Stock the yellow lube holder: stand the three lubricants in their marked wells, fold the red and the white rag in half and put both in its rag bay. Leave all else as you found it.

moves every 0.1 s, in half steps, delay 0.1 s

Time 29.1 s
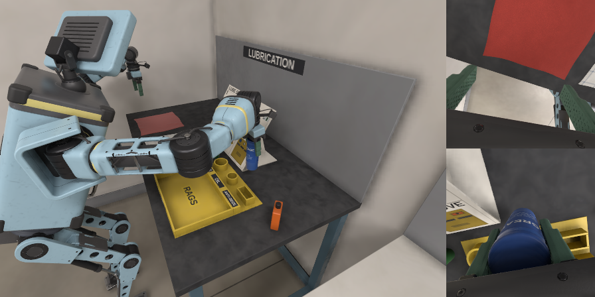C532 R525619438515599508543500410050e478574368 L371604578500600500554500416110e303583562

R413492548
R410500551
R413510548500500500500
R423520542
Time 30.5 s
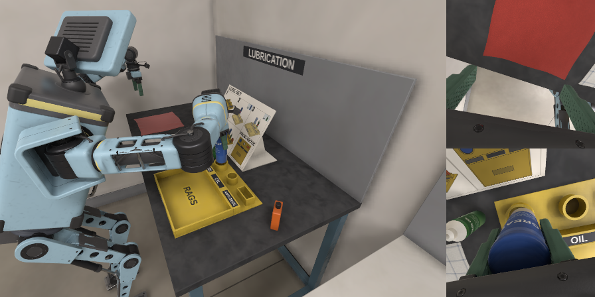C532 R496625455516598508543500410050e479577375 L371604578500600500554500416110e303583562

R495506507
R498508504
R498510501e500496503
R500510500
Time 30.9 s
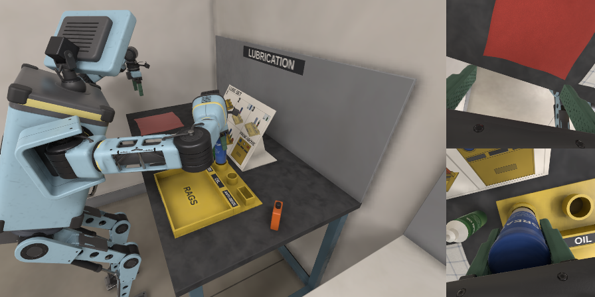C532 R496627456516598508543500410050e479577375 L371604578500600500554500416110e303582562

R500510500
R499512498
R500510500
R500508500
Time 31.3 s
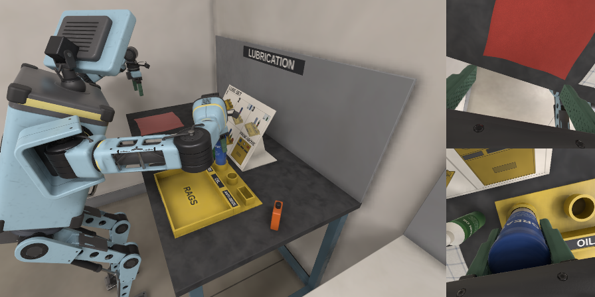C532 R495629456515598508543500410050e479578375 L371604578500600500554500416110e303582562

R500508500
R500510500
R500510500
R500510500
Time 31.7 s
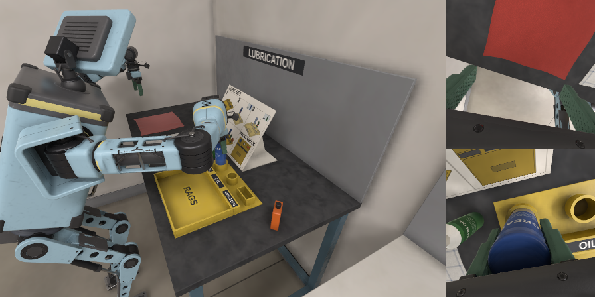C532 R496632456516598508543500410050e479579375 L371604578500600500554500416110e303582562

R499510498
R499510498
R500510500
R500510500
